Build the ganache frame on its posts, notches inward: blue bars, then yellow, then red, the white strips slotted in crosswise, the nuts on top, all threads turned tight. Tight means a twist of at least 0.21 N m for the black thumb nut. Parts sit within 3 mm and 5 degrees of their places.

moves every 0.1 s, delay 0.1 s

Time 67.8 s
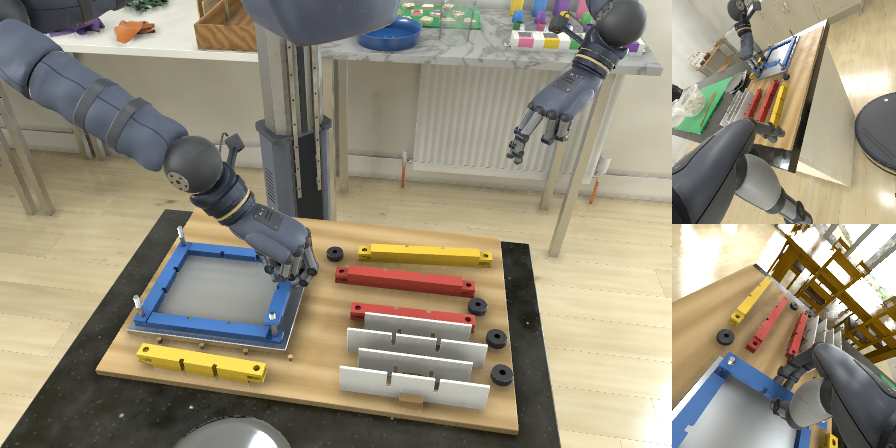C538 R482641398500600501598500483014t515531624i524560625m506560625r490542556l480538554e393554424 L590621459500600500585500552096t515512623i524395624m506394625r490460567l479461560e626566546

R499503500
R499501499
R498501499
R498501498
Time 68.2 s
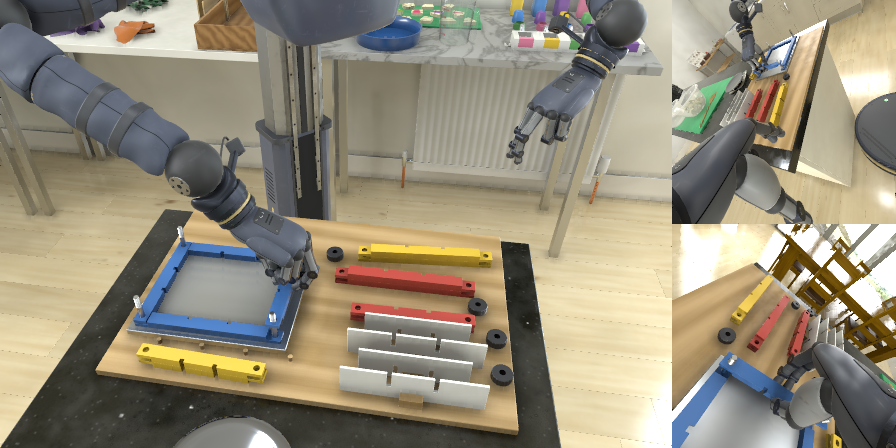C538 R482642398500600501598500483014t515531624i524560625m506561625r490542556l480538554e393554424 L590621459500600500585500552096t515512623i524395624m506394625r490460567l479461560e626566546

R498501498
R499501499
R501502500
hold
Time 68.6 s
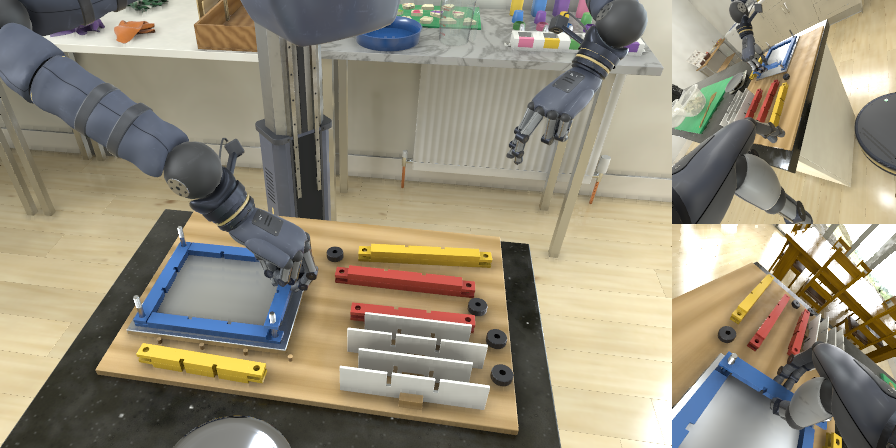C538 R482642398500600501598500483014t515531624i524560625m506561625r490542556l480538554e393554423 L590621459500600500585500552096t515512623i524395624m506394625r490460567l479461560e626566546

R500501500
hold
hold
R501504500
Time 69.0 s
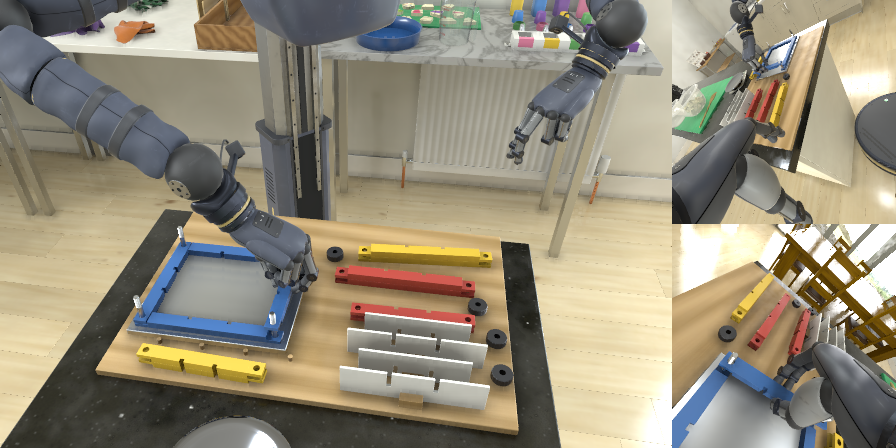C538 R482643398500600501598500483014t515531624i524560625m506561625r490542556l480538554e393555423 L590621459500600500585500552096t515512623i524395624m506394625r490460567l479461560e626566546

R501508500499501500500
R501511500
R501510500
R501508500
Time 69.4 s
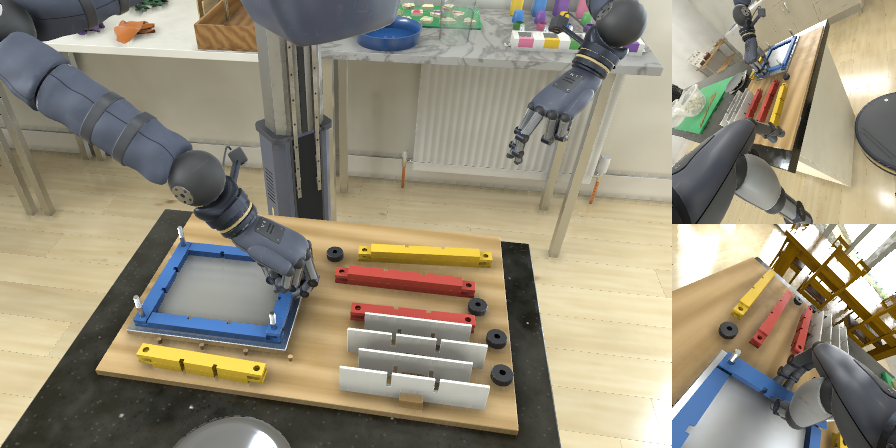C538 R482647398500600500598500482014t515531624i524560625m506560625r490542556l480538554e394557423 L590621459500600500585500552096t515512623i524395624m506394625r490460567l479461560e626566546

R501505500
R501503500
hold
hold
Rt502515496i499493498m500494498l500500501
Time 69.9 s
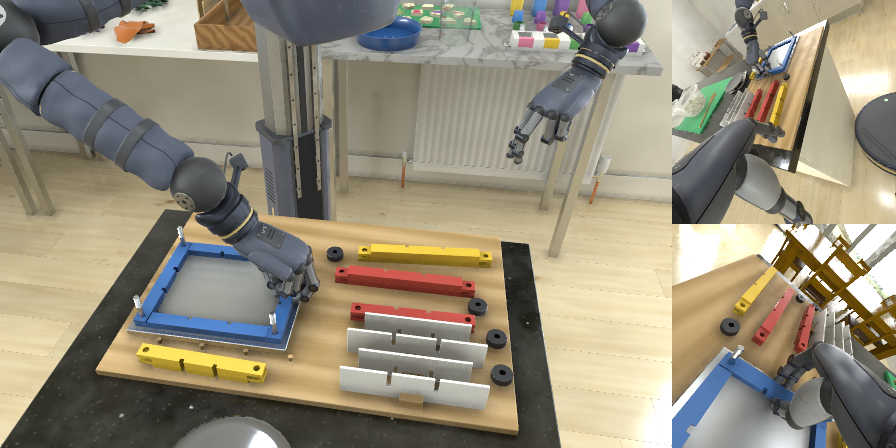C538 R482648398500600500598500482015t515530625i524560626m506561625r490542556l479538554e395558423 L590621459500600500585500552096t515512623i524395624m506394625r490460567l479461560e626566546

Rt501500500i500499500m500499500l500500501
Rt500498500i500502500m500501500l501500500
Rt500498500i500503500m500503500l501500500
Rt500497500i500504500m500504500
Rt500496500i500506500m500506500r500499502l500500501
Rm500504500r500497503l500500502
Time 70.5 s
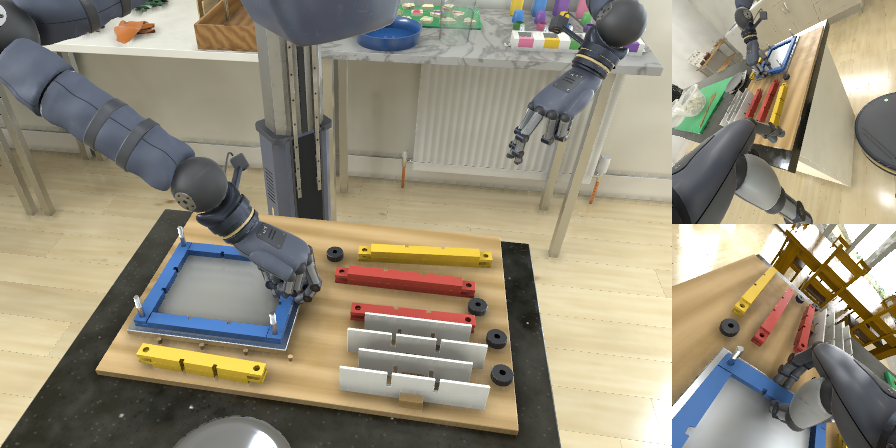C538 R482648398500600500598500482023t515527625i524565626m506565625r490542557l479538554e395558423 L590621459500600500585500552096t515512623i524395624m506394625r490460567l479461560e626566546

Rr500499506l500501504
Rm500501500r500499504
Rr500500503l500500502
R499499500t501499500r500500502l500500501
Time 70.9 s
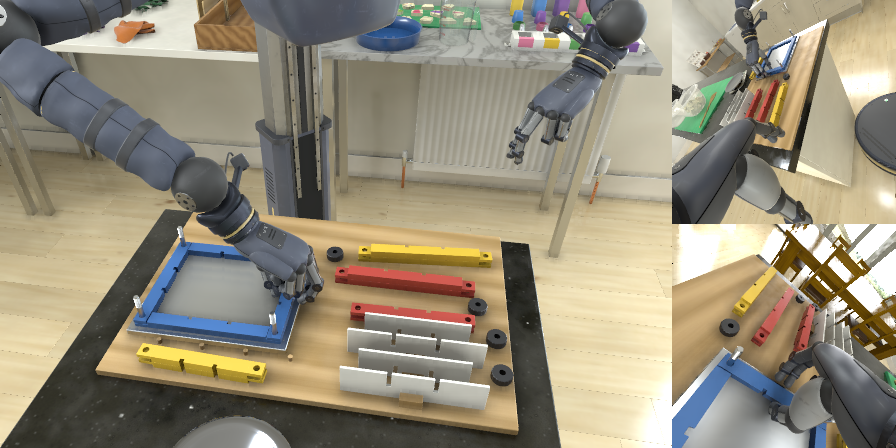C538 R482648398500600500598500482027t515525624i524568625m506568625r490540562l479538558e395558423 L590621459500600500585500552096t515512623i524395624m506394625r490460567l479461560e626566546

R499496500r500500502l500500501
R503492502500502500500r500500502
R510489504500507500500t500501500r500500502l500501501
R517489508500513500500r500500502
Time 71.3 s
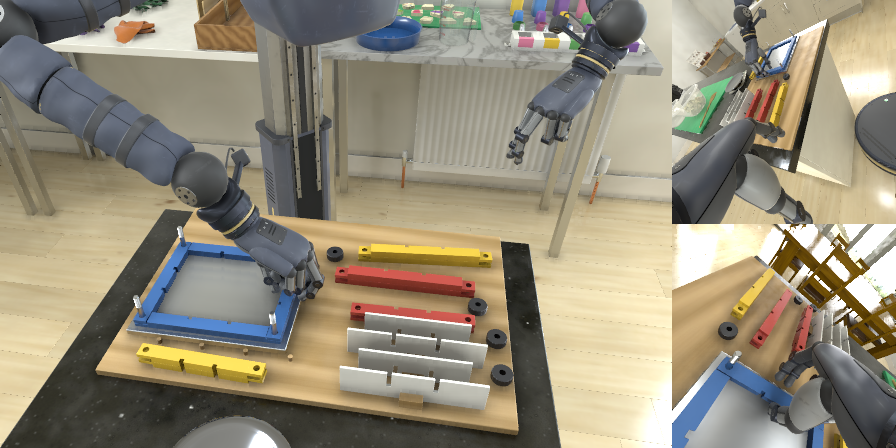C538 R484645399500600500597500477028t515524625i524568625m506568625r490540564l479538559e395557423 L590621459500600500585500552096t515512623i524395624m506394625r490460567l479461560e626566546

R523491511500517500500
R527492512500520500500
R535494515500527500500e517543501
R546495520500537500500e534568504
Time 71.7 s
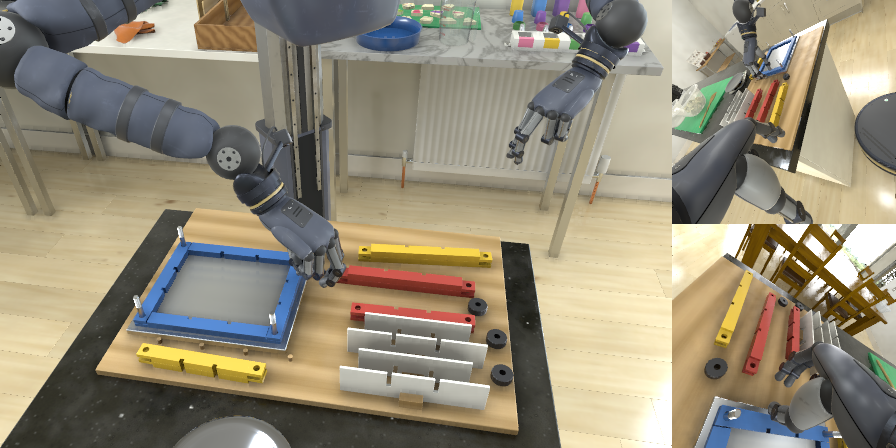C538 R496642404499600500586501450027t515525624i524568625m506568625r490540566l478539559e399568422 L590621459500600500585500552096t515512623i524395624m506394625r490460567l479461560e626566546

R553495522500543500500e555582506
R555494522499543500500e574581510
R554495523500542500500e588572516
R554497524500542500500e597558522
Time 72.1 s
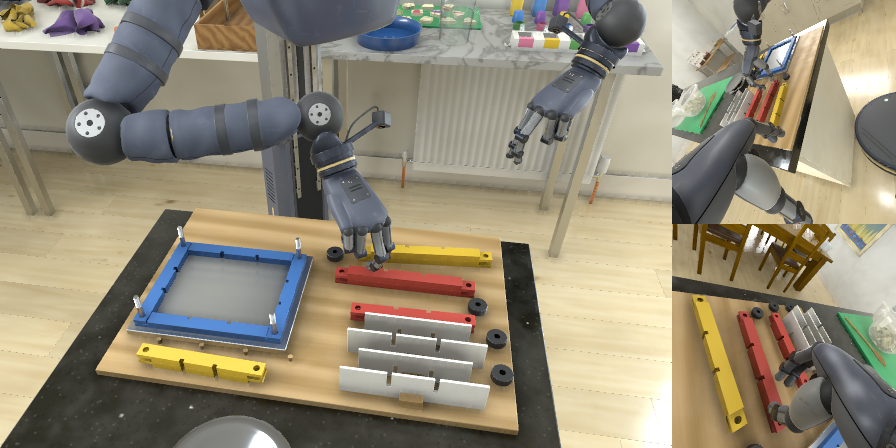C538 R518640413501600500541500409027t515525624i524568625m506568625r490540566l478539559e427600426 L590621459500600500585500552096t515512623i524395624m506394625r490460567l479461560e626566546

R549498523500538501500
R540500520500530501500
R527502514500521501500
R515504508500512501500
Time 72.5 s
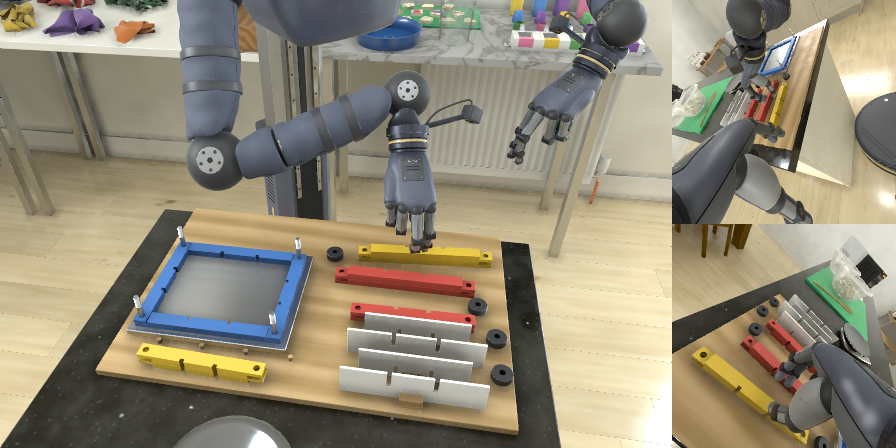C538 R535640421500600500496500400027t515525624i524568625m506568625r490540566l478539559e459613436 L590621459500600500585500552096t515512623i524395624m506394625r490460567l479461560e626566546

R506504503500505500500
R502502501
R500500500500500500500
hold
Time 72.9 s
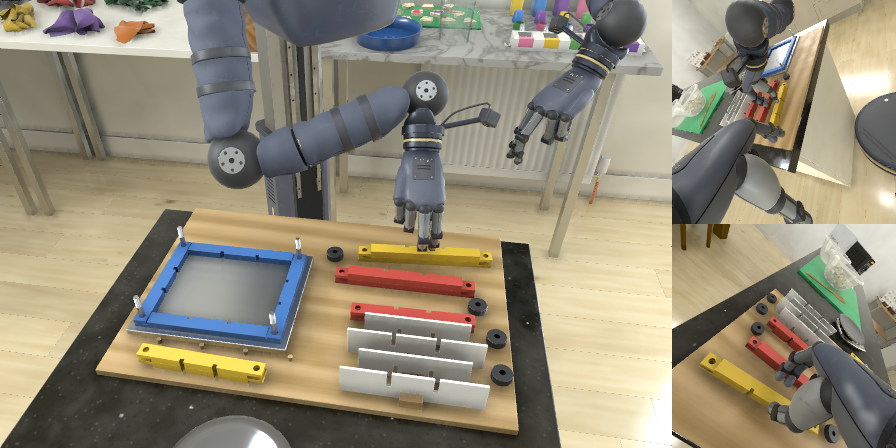C538 R537641422500600500491500400027t515525624i524568625m506568625r490540566l478539559e462613438 L590621459500600500585500552096t515512623i524395624m506394625r490460567l479461560e626566546

hold
R500504500
R500509500
R500515500
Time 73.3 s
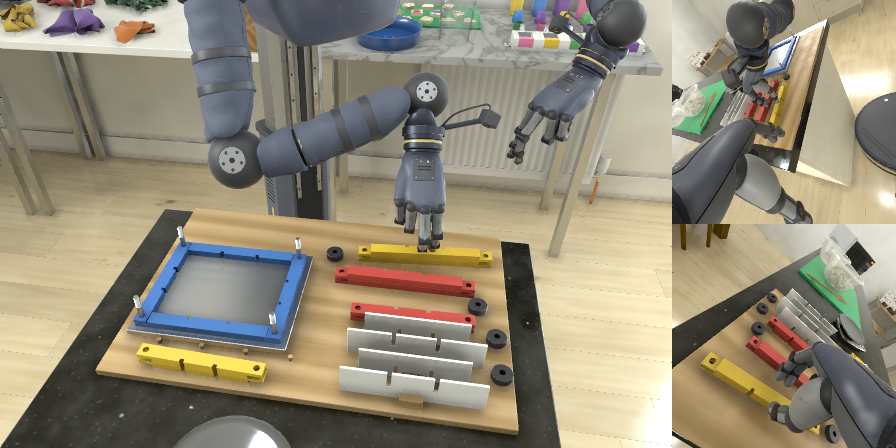C538 R537642422500600500491500400027t515525624i524568625m506568625r490540566l478539559e461614438 L590621459500600500585500552096t515512623i524395624m506394625r490460567l479461560e626566546

R500517500
R500514500
R500508500
R500504500
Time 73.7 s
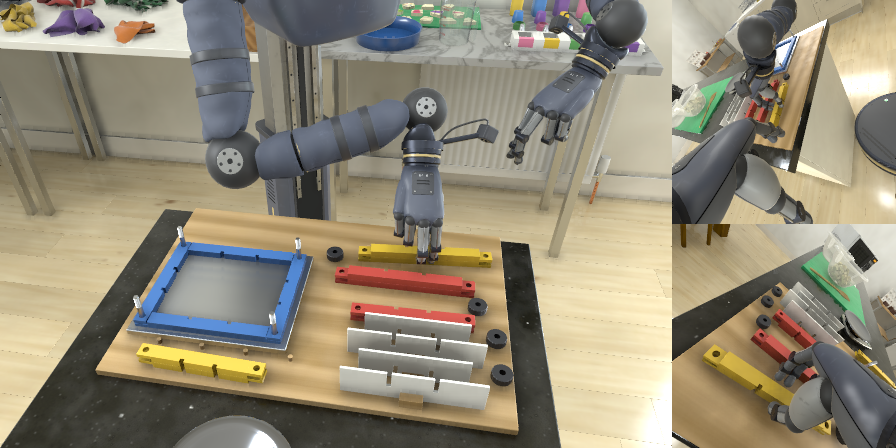C538 R537648421500600500491500400027t515525624i524568625m506568625r490540566l478539559e460614440 L590621459500600500585500552096t515512623i524395624m506394625r490460567l479461560e626566546

hold
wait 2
Rt500505500i500495500m500495500
hold
Rt500505500i500494500
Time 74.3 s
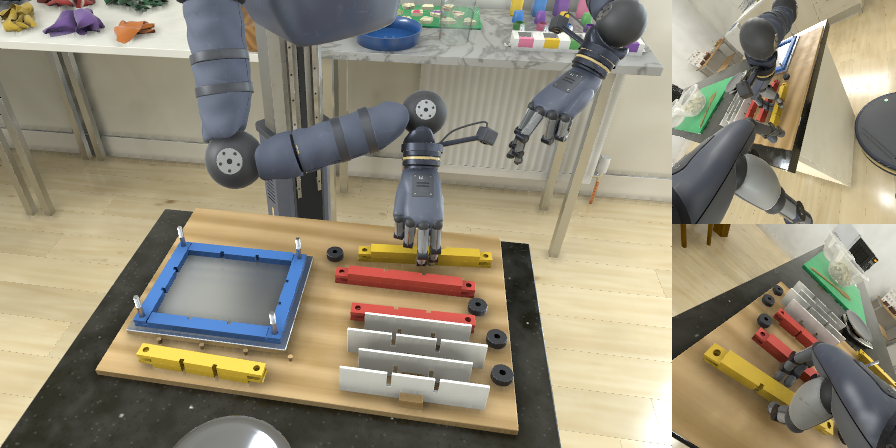C538 R537649421500600500491500400023t515528625i524565626m506565625r490540566l478539559e460615440 L590621459500600500585500552096t515512623i524395624m506394625r490460567l479461560e626566546

Rt500505500i500494500m500495500
Rt499500500i500499500m500495500
Rt500501500i499498500m500499500
Rt501513496i498494498m500497498r500500499l501500499
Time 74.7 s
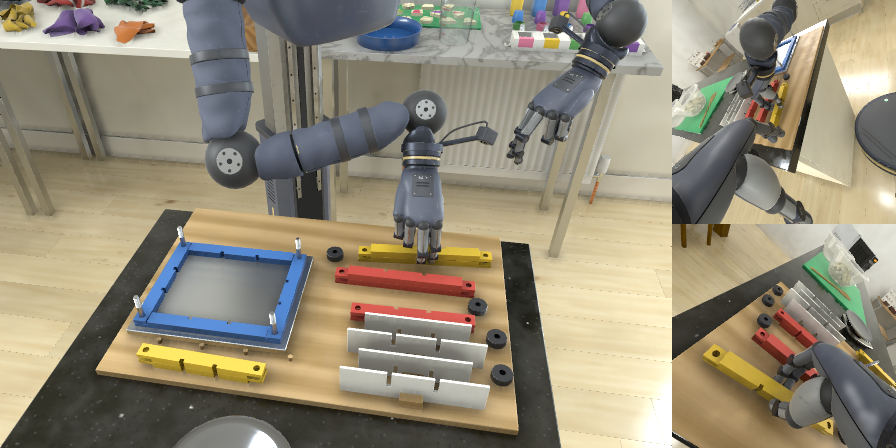C538 R537649421500600500491500400017t515529625i524562626m506561626r490540566l478539559e460615440 L590621459500600500585500552096t515512623i524395624m506394625r490460567l479461560e626566546

Rt502524492i498489496m500492496r500500497l501500497
Rt503530488i498485494m499488494
Rr500500497
R500498500m499487494r500500497l500500498
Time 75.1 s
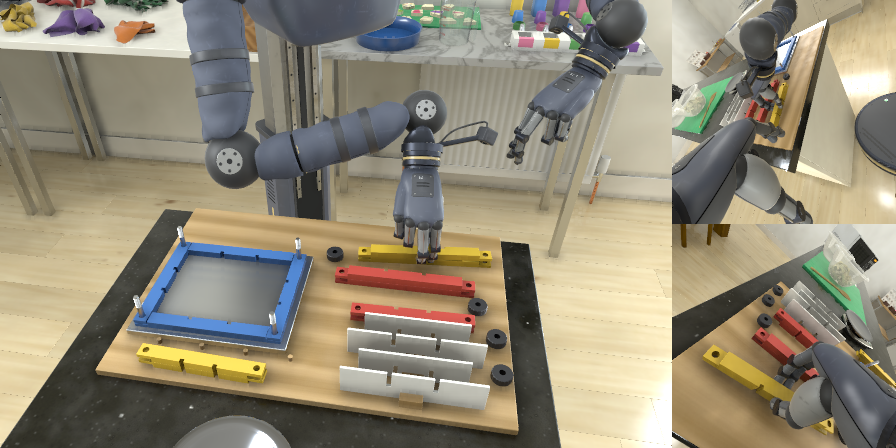C538 R537649421500600500491500400014t515532624i524561625m506562625r490540563l479539557e460615440 L590621459500600500585500552096t515512623i524395624m506394625r490460567l479461560e626566546

R500495500l501500498e501497496
R500489500r500500497l501501498e502496494
R500481500r500500497l500501498
R500478500
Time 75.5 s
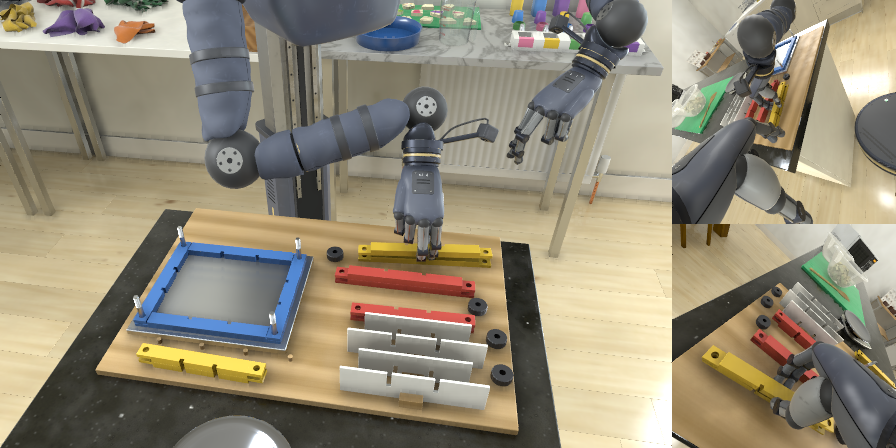C538 R537645421500600500491500400014t515532624i524561625m506561625r490540560l479540554e461613438 L590621459500600500585500552096t515512623i524395624m506394625r490460567l479461560e626566546

R500481500r500501498l500500498e506503506
R500487500e504506510
Rt504528489r500501498l500501498e502504507
hold
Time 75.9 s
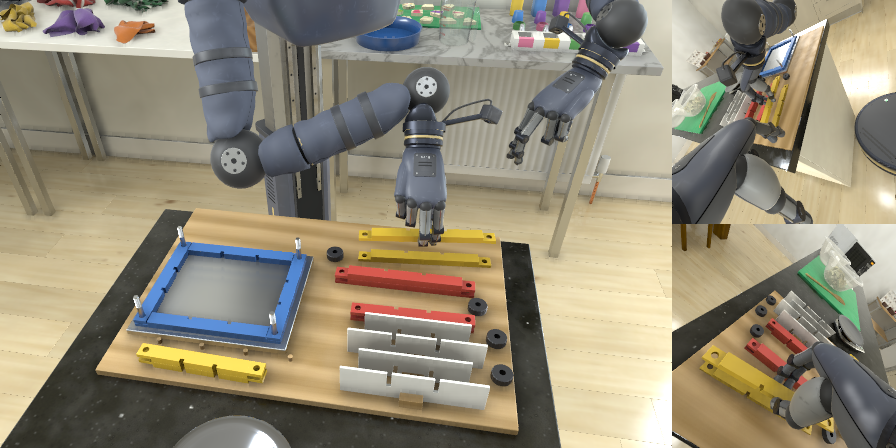C538 R537638421500600500491500400014t515532624i524561625m506561625r491541558l479540552e463615440 L590621459500600500585500552096t515512623i524395624m506394625r490460567l479461560e626566546

hold
Rr499502499l500501499
Rl501498502
hold
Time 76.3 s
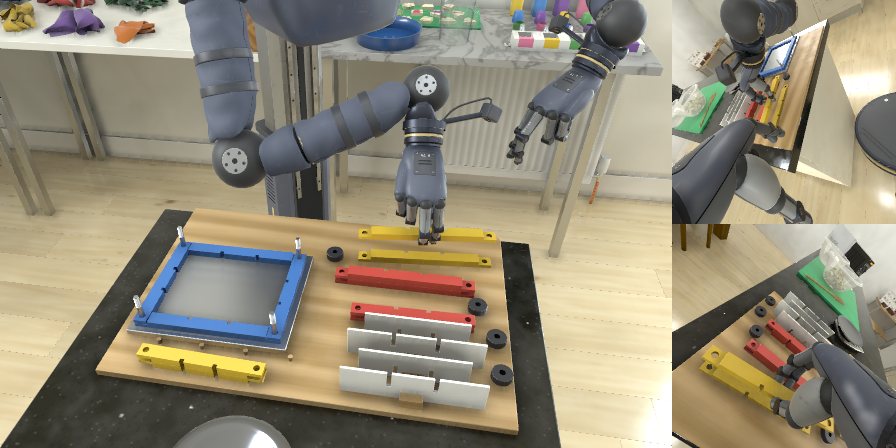C538 R537639421500600500491500400014t515532624i524561625m506561625r490542556l478541551e463615440 L590621459500600500585500552096t515512623i524395624m506394625r490460567l479461560e626566546

hold
Rl502498502
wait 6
R500494500499499500500e502505512
R498490500499498500500e502510521
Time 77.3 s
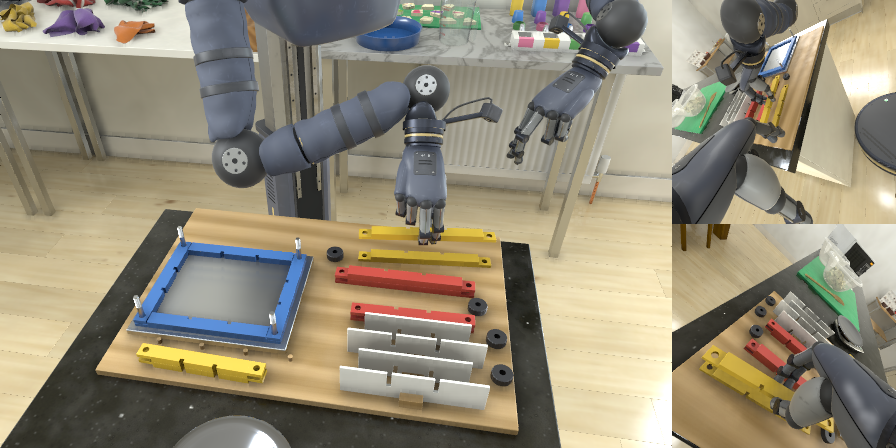C538 R537638421500600500491500400014t515532624i524561625m506561625r490543556l480538554e463615442 L590621459500600500585500552096t515512623i524395624m506394625r490460567l479461560e626566546

R492487501500492500500e492507512
R485486500500485500500
R476488499500475500500
R469492499500466500500
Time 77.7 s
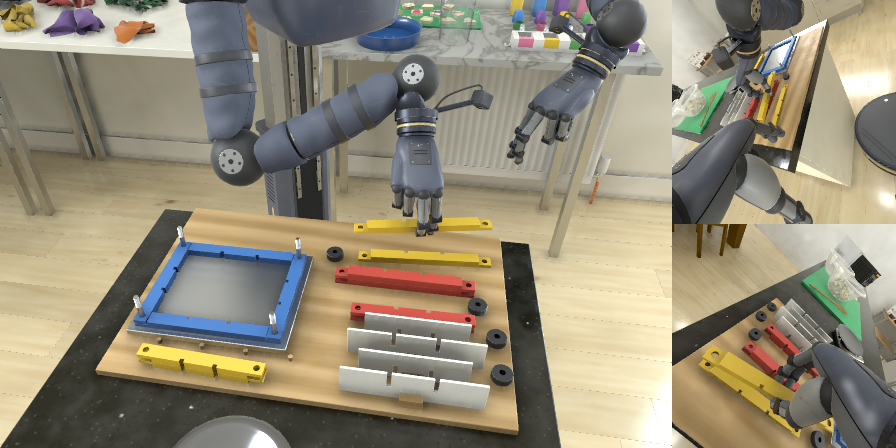C538 R533633422500600500508500400014t515532624i524561625m506561625r490543556l480538554e454616442 L590621459500600500585500552096t515512623i524395624m506394625r490460567l479461560e626566546

R463496499499460500500e424477476
R461499500499457500500e415463475
R460500500500456500500e414448476
R461500501501455499500
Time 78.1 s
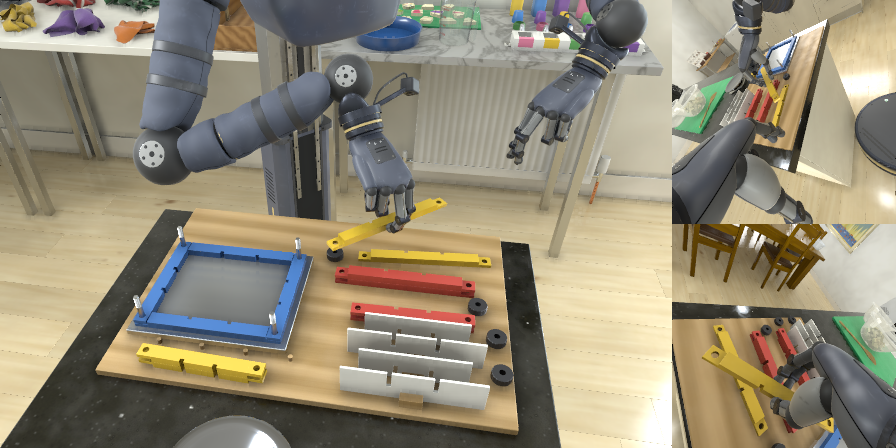C538 R518631421500600498562499422014t515532624i524561625m506561625r490543556l480538554e420602433 L590621459500600500585500552096t515512623i524395624m506394625r490460567l479461560e626566546

R461500501501455499500
R461500500501456499500
R466499499501461499500
R470499498500467499500
